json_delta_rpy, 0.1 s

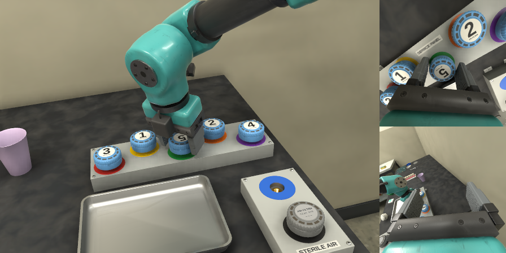R 522 -341 307, 99 -5 -15, -6 -99 -8, 94. L 720 -102 60, -10 -24 -97, -91 41 -1, 59. Camera 624 459 442, 12 -84 -53, -99 -10 -6

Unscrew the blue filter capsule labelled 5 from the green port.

{"right": {"position": {"x": 0.1, "y": 0.1, "z": 0.0}}, "left": {"position": {"x": 0.5, "y": 0.5, "z": 0.2}, "rotation": {"roll": -0.1, "pitch": 0.1, "yaw": -11.6}}}
